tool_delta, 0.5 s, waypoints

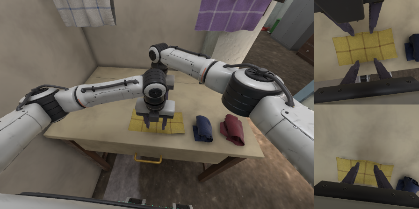R 6 454 391, -1 99 -11, 99 0 -11, 56. L -6 455 274, 0 99 10, 99 1 -11, 56. Base. Head 6 49. Camera 1285, 0 75 66, 100 0 0

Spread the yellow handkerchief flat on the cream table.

R501501529500501500497 L499502528499500499497 B500500500
